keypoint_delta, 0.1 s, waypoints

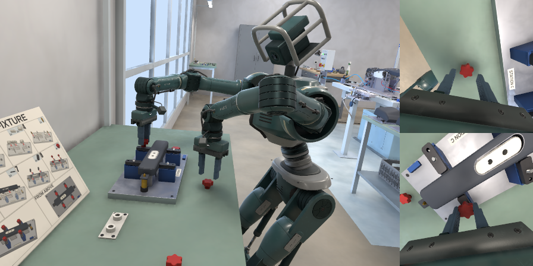R -187 376 1152, 0 100 0, -37 0 -93, 29. L 61 426 998, 0 100 0, -83 0 56, 49. Base. Camera 482, 2 28 96, 100 -7 0

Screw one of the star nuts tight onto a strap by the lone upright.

R500500501502501460499501541 L500500500500500501499500499 B500500500
